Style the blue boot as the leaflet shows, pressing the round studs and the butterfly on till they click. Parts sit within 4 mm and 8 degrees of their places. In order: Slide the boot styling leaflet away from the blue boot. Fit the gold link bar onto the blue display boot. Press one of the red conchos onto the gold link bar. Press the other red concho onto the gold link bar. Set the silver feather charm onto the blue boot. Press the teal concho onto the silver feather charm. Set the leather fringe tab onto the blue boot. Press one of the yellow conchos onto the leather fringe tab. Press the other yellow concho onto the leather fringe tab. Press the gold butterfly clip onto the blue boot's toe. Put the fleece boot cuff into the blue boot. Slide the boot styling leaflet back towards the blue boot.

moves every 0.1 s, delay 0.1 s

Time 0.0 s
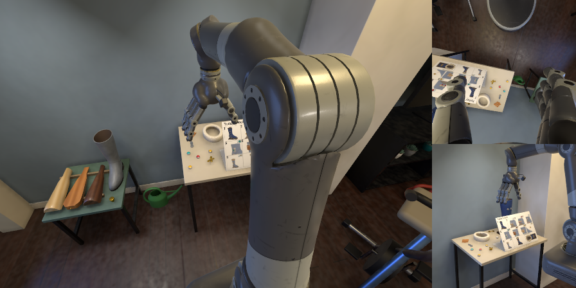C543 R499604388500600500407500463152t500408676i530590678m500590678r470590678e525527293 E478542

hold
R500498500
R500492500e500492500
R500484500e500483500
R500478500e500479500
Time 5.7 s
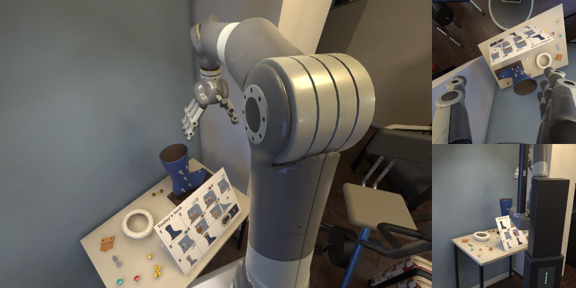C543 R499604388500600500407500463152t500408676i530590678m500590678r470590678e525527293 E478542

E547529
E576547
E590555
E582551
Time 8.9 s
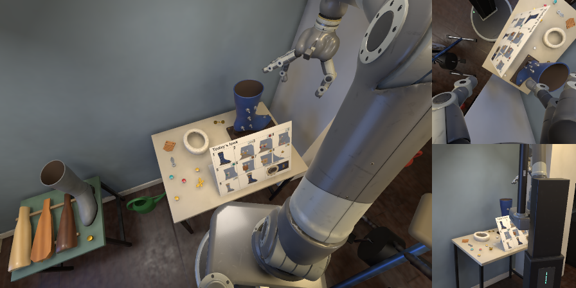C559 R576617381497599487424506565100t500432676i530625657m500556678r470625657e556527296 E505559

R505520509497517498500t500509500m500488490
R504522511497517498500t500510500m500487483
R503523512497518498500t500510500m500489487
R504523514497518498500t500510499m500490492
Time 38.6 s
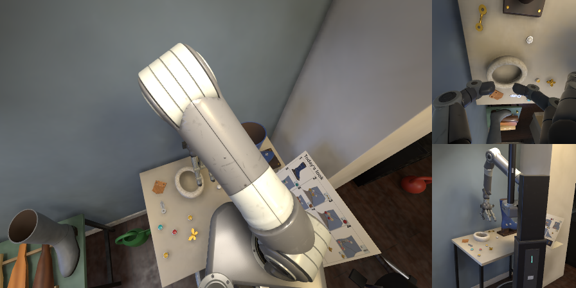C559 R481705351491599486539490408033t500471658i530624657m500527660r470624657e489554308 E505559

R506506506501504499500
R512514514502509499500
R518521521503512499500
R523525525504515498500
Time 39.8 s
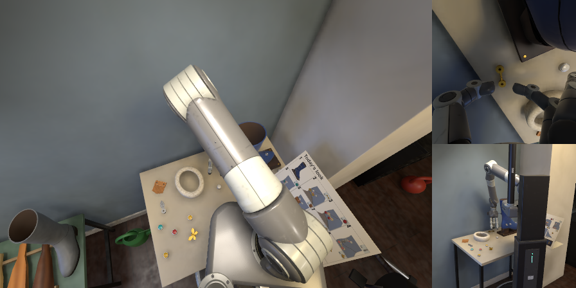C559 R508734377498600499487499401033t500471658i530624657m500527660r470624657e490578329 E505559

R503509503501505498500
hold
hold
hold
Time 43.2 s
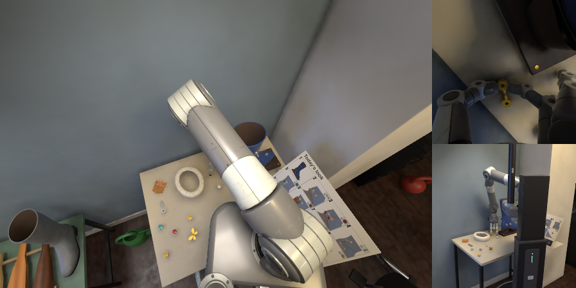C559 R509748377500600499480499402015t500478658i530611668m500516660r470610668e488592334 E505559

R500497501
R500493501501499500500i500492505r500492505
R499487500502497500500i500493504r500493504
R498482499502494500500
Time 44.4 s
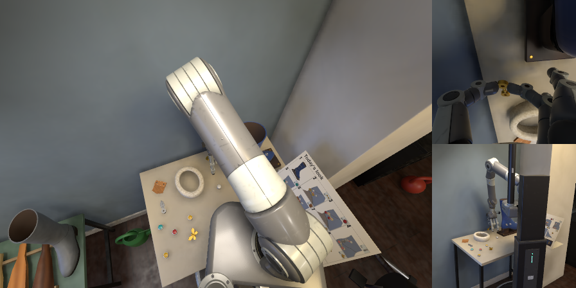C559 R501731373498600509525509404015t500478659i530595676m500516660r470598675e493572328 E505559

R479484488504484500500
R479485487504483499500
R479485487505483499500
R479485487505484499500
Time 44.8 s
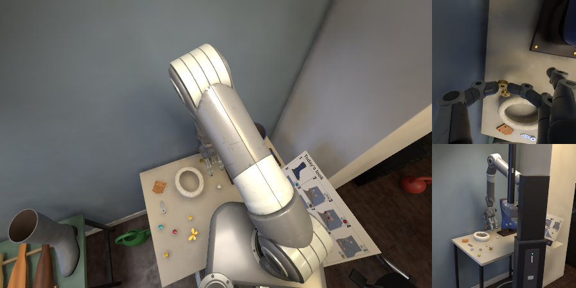C559 R492724368496599515549515414015t500478659i530595676m500516660r470597676e496562323 E505559

R481486488505484499500
R482488489505484500500
R486489490506484500500
R489489491506484499500e515491501
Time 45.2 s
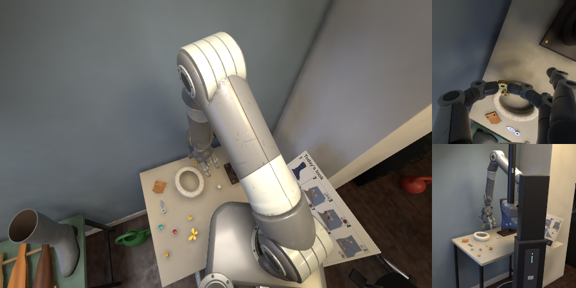C559 R483717363493597522569521431015t500478659i530595676m500516660r470597676e503556322 E505559

R490490491506484499500e510493499
R491491491507484499500e511495501
R496493494507484498500e512496503
R498493495507484498500e511498503
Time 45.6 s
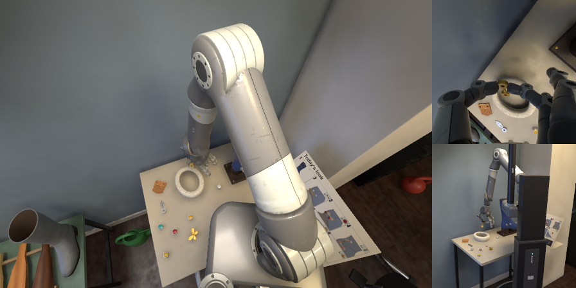C559 R478713359488595530585525453015t500478659i530595676m500516660r470597676e509552323 E505559

R501494495508485498500
R502496496508486498500
R502497498507488499500
R502498498505491499500
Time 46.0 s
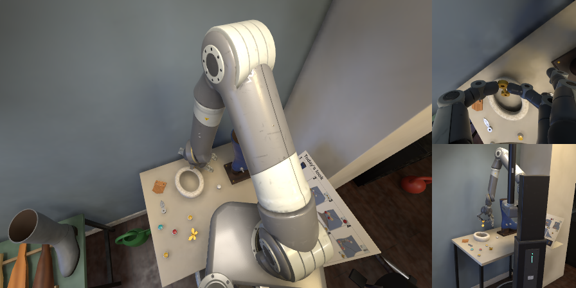C559 R478710357484591537594526478015t500478659i530595676m500516660r470597676e513551324 E505559

hold
R501500499501499500500
hold
hold
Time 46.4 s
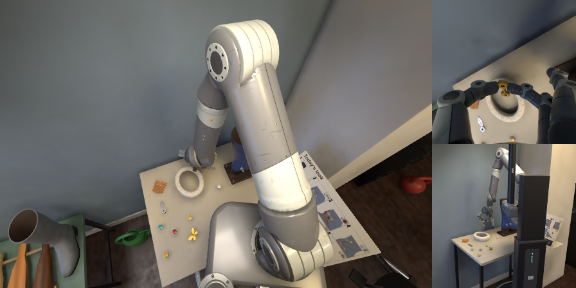C559 R478710357481590540596526487015t500478659i530595676m500516660r470597676e514552325 E505559

hold
B493500500
B480500500
B466500499
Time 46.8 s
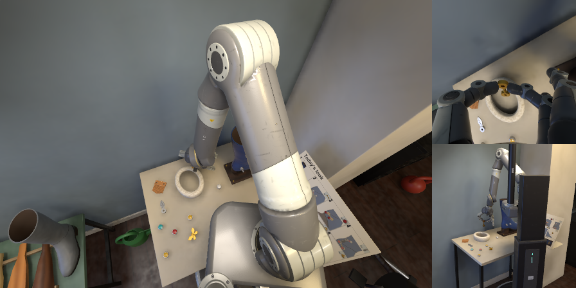C559 R478710356481590540596526487015t500478659i530595676m500516660r470597676e514552324 E505559

B454500499
B447500500
B443500500
B442500499
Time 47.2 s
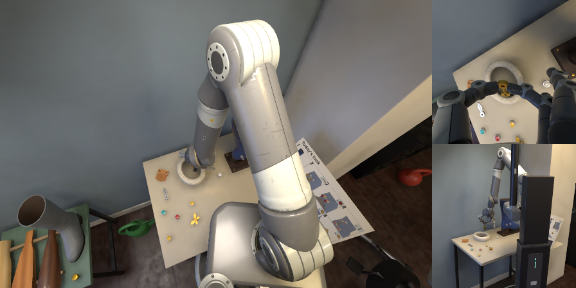C559 R478710356481590540596526487015t500478659i530595676m500516660r470597676e514552325 E505559

B445500499
B452500500
R500500501 B463500500
B476500499
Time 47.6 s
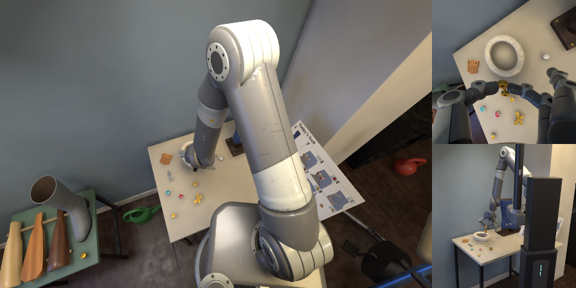C559 R479710357481589541596526487015t500478659i530595676m500516660r470597676e514552326 E505559

B489500500
hold
hold
hold
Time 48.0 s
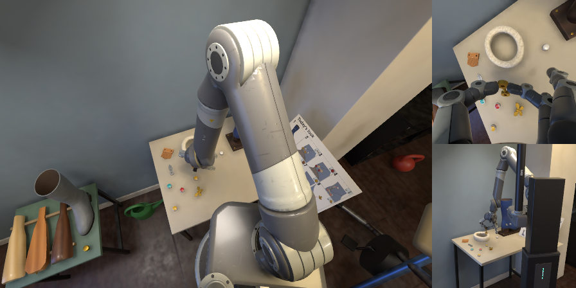C559 R478710357481589541596526487015t500478659i530595676m500516660r470597676e514552325 E505559

hold
hold
hold
R502500500502497499500
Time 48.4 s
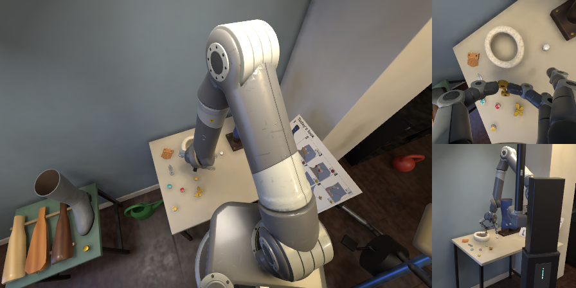C559 R478710357481589540596526487015t500478659i530595676m500516660r470597676e514552325 E505559

R505500500505493498500
R508500500507489497500
R511500501509486497500
R512500502510486497500
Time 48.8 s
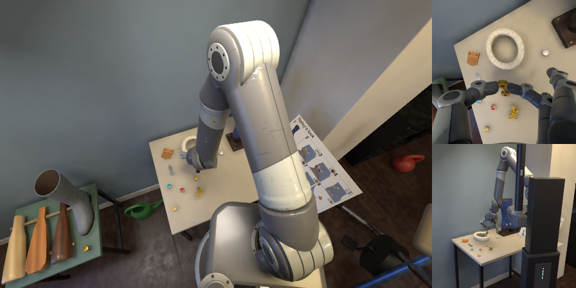C559 R480710357479587544597524499015t500478659i530595676m500516660r470597676e515552326 E505559

R512500501510486496500
R513501501511486496500
R514502502511487496500
R516503503511488495500
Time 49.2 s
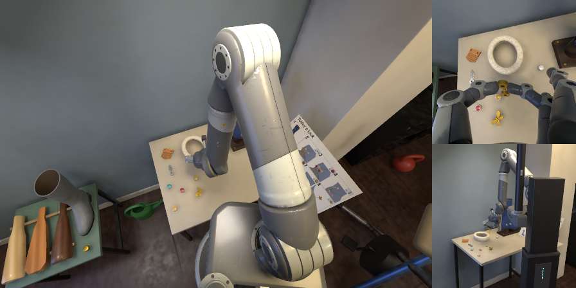C559 R486710358473581552596516524015t500478659i530595676m500516660r470597676e517556330 E505559

R517503504512488495500
R519504504512488495500
R520505505513489495500e499523516
R521505506513490495500
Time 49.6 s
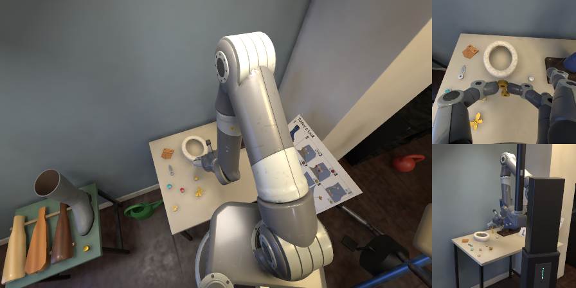C559 R493711360469573560590503544015t500478659i530595676m500516660r470597676e518563336 E505559

R521505506513490494500
R524506507514490494500
R525506507514491493500
R526506508514492493500e511533517
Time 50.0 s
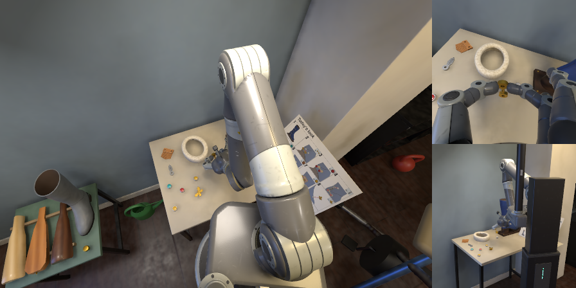C559 R503713363464563569581484557014t500478659i530595676m500515660r470597676e519575343 E505559

R526507508514492493500e515534517
R528507509515493493500e520536517
R530506510515494493500e524535515
R530507509515494492500e526534513
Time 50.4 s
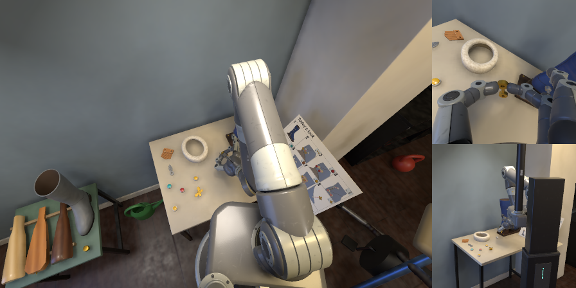C559 R515716367461552576570463561014t500478659i530595676m500515660r470597676e525589350 E505559

R530507509515494492500e528533511
R530506510515495492500
R529506510515496492500
R527506510515497491500
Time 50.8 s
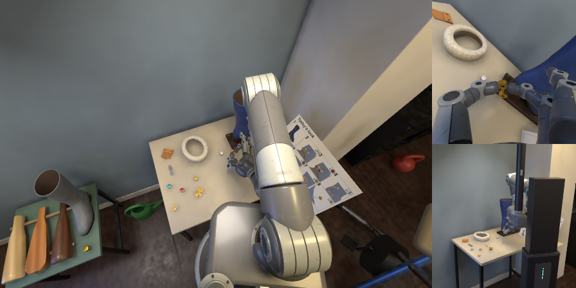C559 R529719372459537584557438555014t500478659i530595676m500515660r470597676e541607356 E505559

R526506511515497491500
R524505511515498491500
R522504510515499491500
R518504510515499490500e521521498
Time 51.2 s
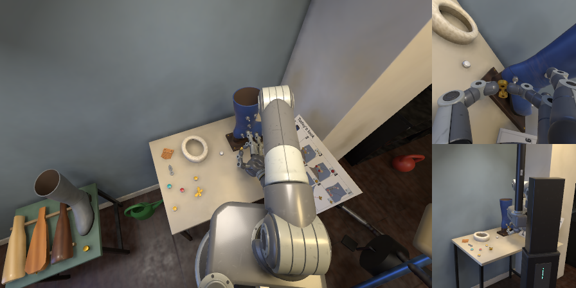C559 R539720376460524588546422542014t500478659i530595676m500515660r470597676e552615356 E505559

R514504510515500490500e517522497
R509503510514501491500e519519496
R506503510514501491500e524518494
R504502508512501492500e524513494
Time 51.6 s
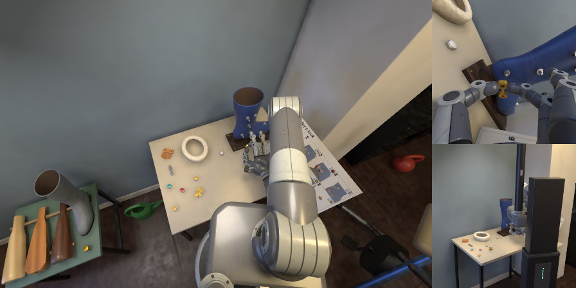C559 R546722381462509592533408523014t500478659i530595676m500515660r470597676e561624354 E505559

R502501506508501494500e519508495
R500500503504501497500
hold
hold
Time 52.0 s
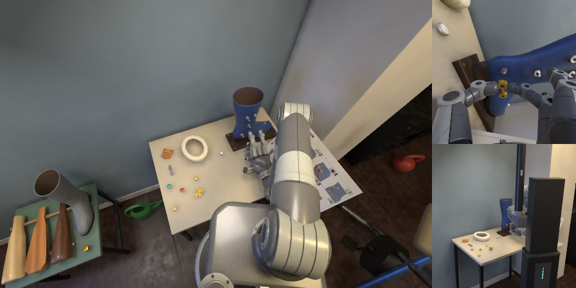C559 R547722383464500593524403510014t500478659i530595676m500515660r470597676e569629352 E505559

hold
hold
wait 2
R499500502500504499500
R497500503500508498500
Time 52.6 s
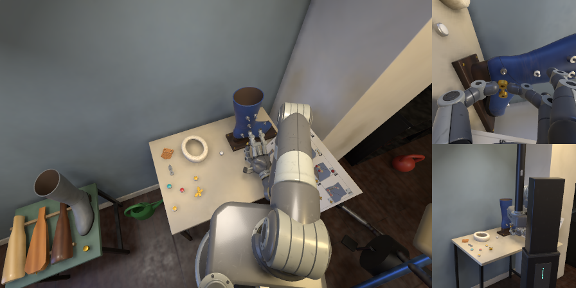C559 R547722384465500593524403509014t500478659i530595676m500515660r470597676e569629352 E505559

R495499504499512497500
R493499506499515496500
R493499506499516496500
R493500505499516497500
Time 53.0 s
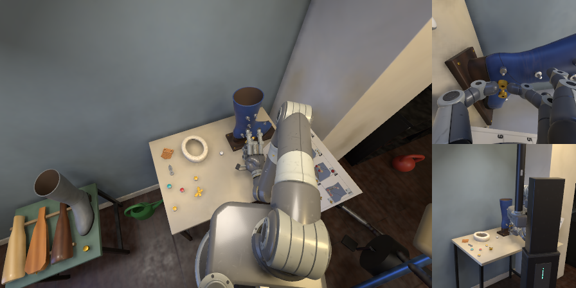C559 R544722386484502599521402506014t500478659i530595676m500515660r470597676e569628353 E505559

R493499506499516497500e501505499
R494499507499514497500e501505499
R495500507500507498500e498503500
R497500507e496500501
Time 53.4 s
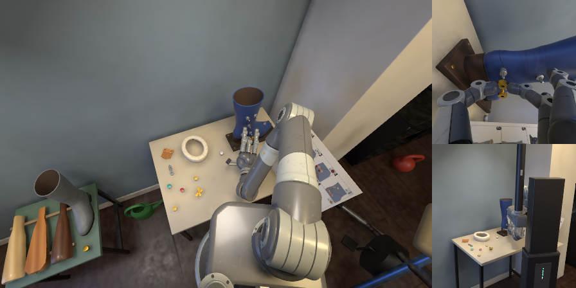C559 R542722389506504600517402503014t500478659i530595676m500515660r470597676e570630352 E505559

R497500506500500500500e494498502
R498500504
R498499503
R499499504
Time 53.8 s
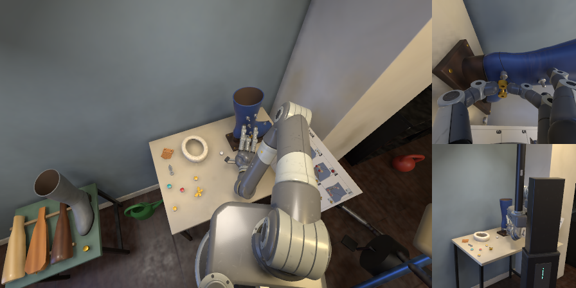C559 R541722391506504600517401503014t500478659i530595676m500515660r470597676e568630353 E505559

R499500504
R499500504
hold
hold
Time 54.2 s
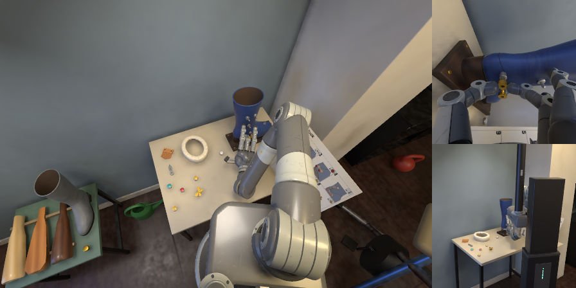C559 R541721392506503600517401502014t500478659i530595676m500515660r470597676e567630353 E505559

R500500504
hold
hold
hold
R501500501
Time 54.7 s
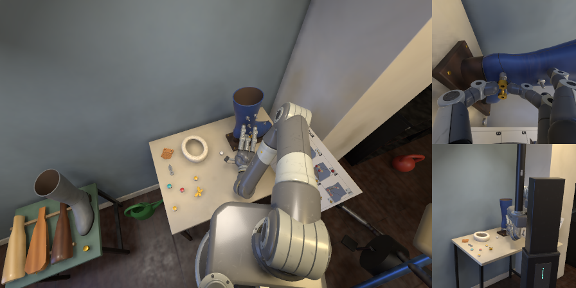C559 R541721392506503600517401501014t500478659i530596676m500515660r470597676e568631353 E505559

R502500499
R503500496
R504500494499499500500
R504500492499495501500
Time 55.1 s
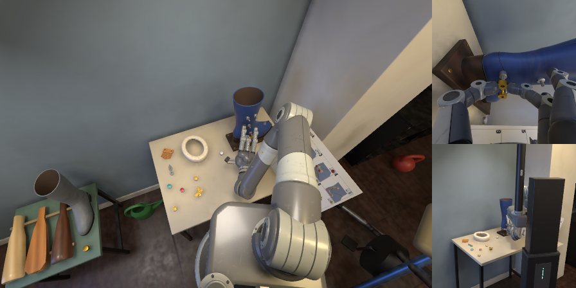C559 R542721390505504600517401503014t500478659i530595676m500515660r470597676e569630352 E505559

R505500491500490502500
R507500491501486503500
R508501493501484504500
R508501494501483504500e496498501
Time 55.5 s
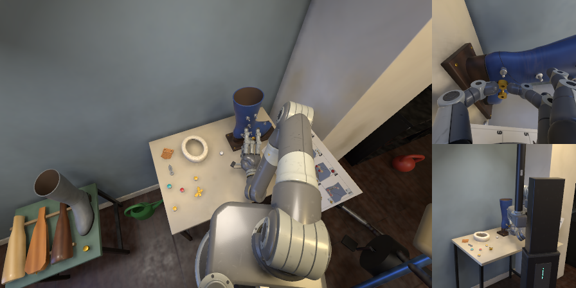C559 R544722387489503599520402505014t500478659i530595676m500515660r470597676e569629352 E505559

R508500493501483504500e496499501
R506500494500486503500t500509495m500489495e499500500
R504501496500490502500e502502499
R502500498501495501500e502503499
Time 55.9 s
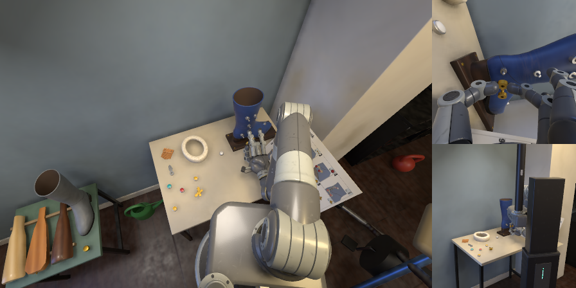C559 R546722384466501594524403510014t500478658i530595676m500515660r470597676e568628353 E505559

R501500499
R501500500500500500500
hold
hold
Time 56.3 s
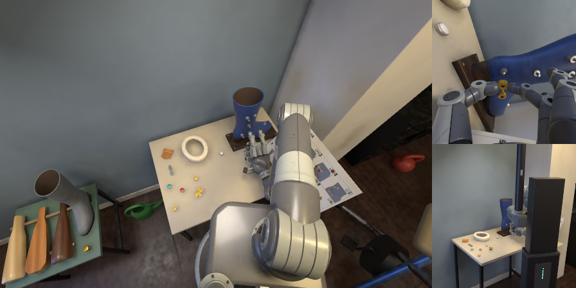C559 R547722384463500593524403510014t500479658i530595676m500516661r470597676e569629352 E505559

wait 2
R498499501501504499500
R496499503501508497500
R495498504502511496500
R493498505502514495500
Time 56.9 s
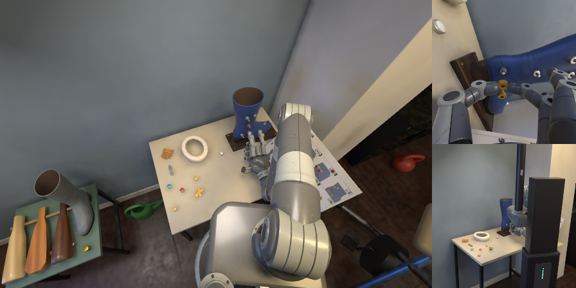C559 R546722384469500595523403507014t500479658i530595676m500516661r470597676e569629352 E505559

R493498505502516494500
R493498506503516494500
R494498506503514495500
R495498507502512496500
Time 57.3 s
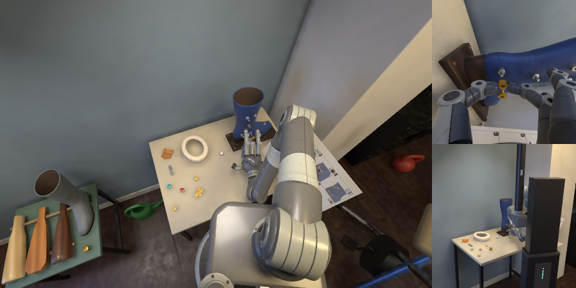C559 R543721387492498600515401499014t500479658i530595676m500516661r470597676e573632351 E505559

R495499507501507498500e506509496
R496499506e504503498
R498500505500500500500e500500500
R499500504e496498502
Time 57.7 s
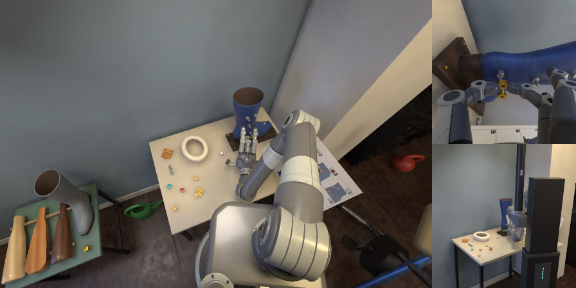C559 R542720390504496600511401496014t500479658i530595676m500516661r470597676e577636349 E505559

R498500503e495498502
R498500503e495498502
R498499504t500507497m500487493
R498499504
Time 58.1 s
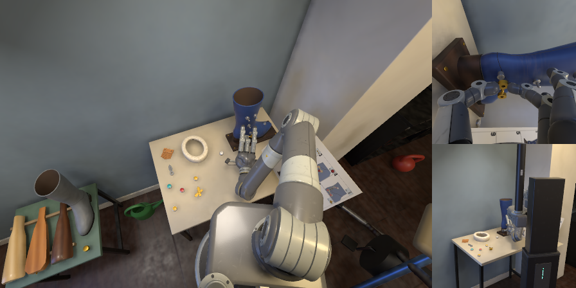C559 R541721391504496600511401496014t500479657i530595676m500516661r470597676e575635350 E505559

hold
hold
hold
R499499502
R500499500
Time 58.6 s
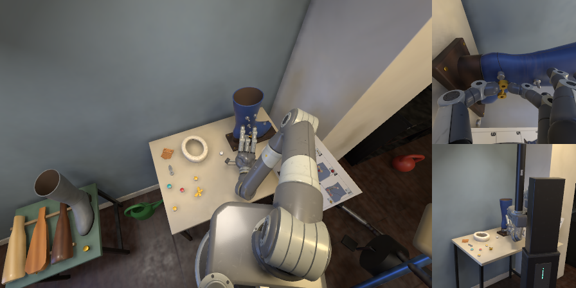C559 R541721391504496600511401496014t500479657i530595676m500516661r470597676e575635350 E505559

R501499497
R502500494
R505501492500495502500
R506501492499490503500
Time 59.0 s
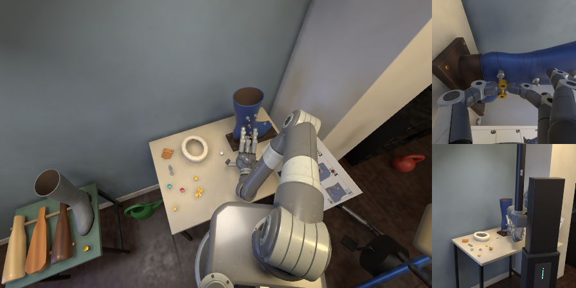C559 R542721389502496600511401496014t500479658i530595676m500516661r470597676e577636349 E505559

R507501492498487504500
R507502493497485506500
R507502493497483506500
R508502494497484505500e490492504
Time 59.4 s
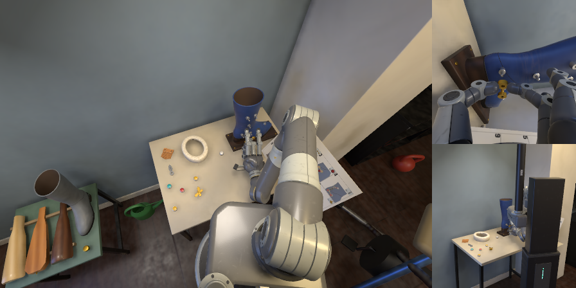C559 R544721386481499598519402503014t500478659i530595676m500515661r470597676e574631350 E505559

R506502495498487505500e493495503
R504501497499490504500
R502500498
R501500499500499500500
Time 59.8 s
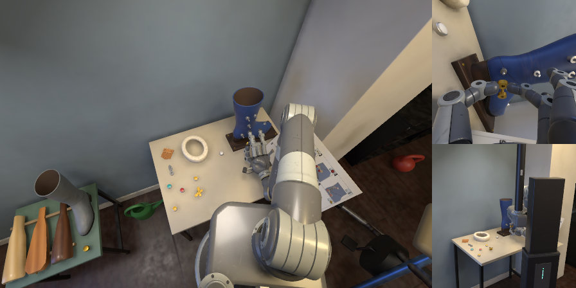C559 R547722384464500593524403509014t500478659i530595676m500515661r470597676e572629351 E505559

hold
hold
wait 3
R498499502501503498500
R497499503502507495500
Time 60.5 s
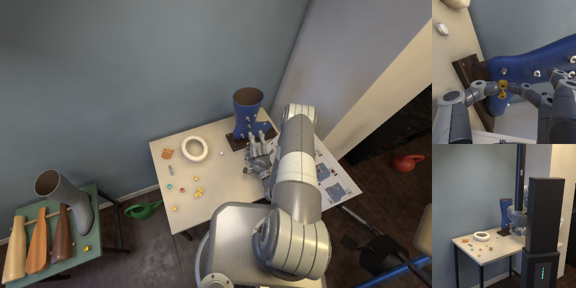C559 R547722383464500593524403509014t500478659i530595676m500515661r470597676e572629351 E505559

R495500504503511493500m500487492
R494500505504514492500
R494500505504515492500
R494500505504515492500
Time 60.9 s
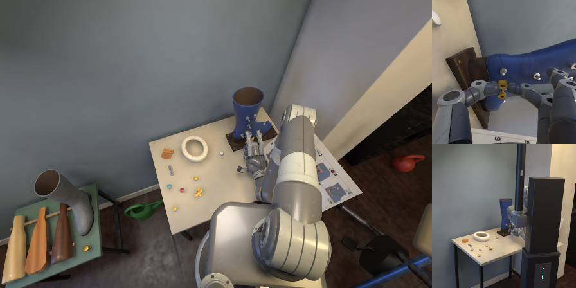C559 R545722386479498598515401502014t500478659i530595676m500515661r470597676e573631351 E505559

R493500505505515492500e519524488
R493500506505514492500e521526486
R496499507503509495500e514517490
R497499506e504505497
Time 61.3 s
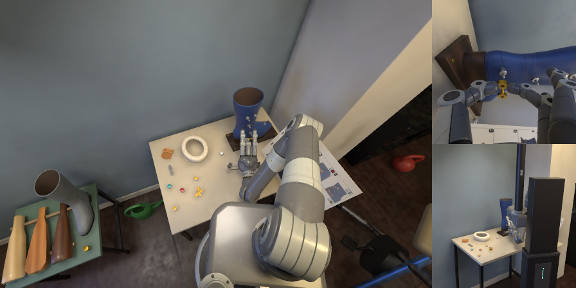C559 R542722388501493600502400493014t500478659i530595676m500515660r470597676e580640346 E505559

R497500505e498499501
R498500505
R498500504
R499500503
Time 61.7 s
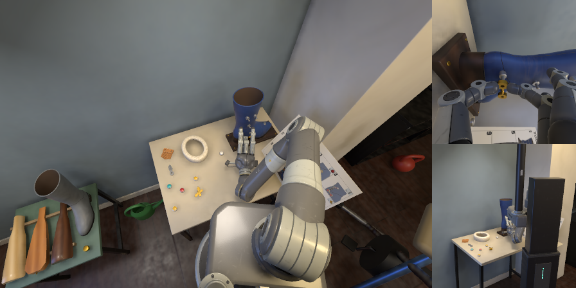C559 R541722391503492600500400492014t500478659i530595676m500515660r470597676e581641346 E505559

R499500503
R500500503
R500500503
hold
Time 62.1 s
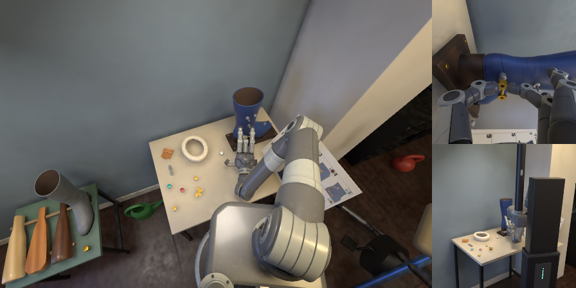C559 R541722392503492600501400492014t500478659i530595676m500515660r470597676e580641346 E505559

hold
R500500503
R499500505
R498500507
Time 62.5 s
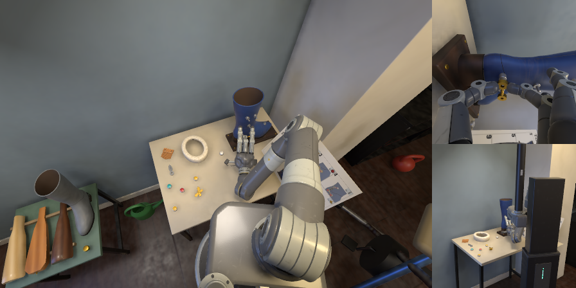C559 R540722392503492600501400492014t500478659i530595676m500515660r470597676e579641347 E505559

R499501506
R500501504
R500500502
hold
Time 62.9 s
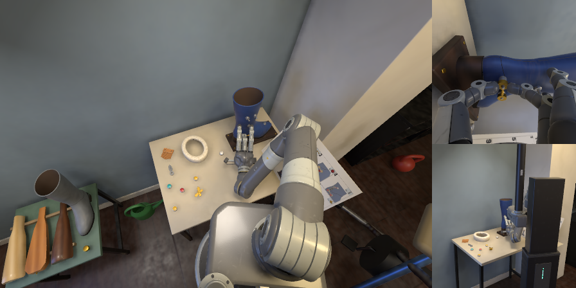C559 R540722394503492600501400492014t500478659i530595676m500516660r470598676e578640348 E505559

hold
R500500500
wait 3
Rt500505497m500492496
Rt500501500m500499500
Rt500499500m500501500
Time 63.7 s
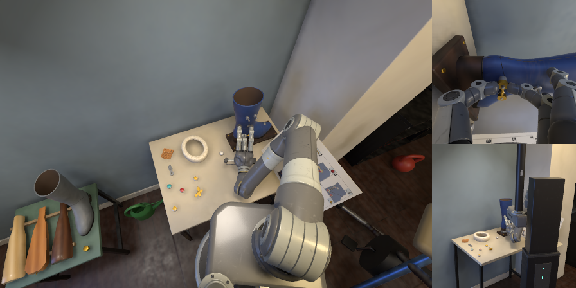C559 R540722394503492600501400492014t500478659i530595676m500515660r470598676e578640347 E505559

Rt500497500m500503500
Rt500495500m500504500
Rt500493500i500505497m500508500r500505497
Rt500497500i500516491r500514492
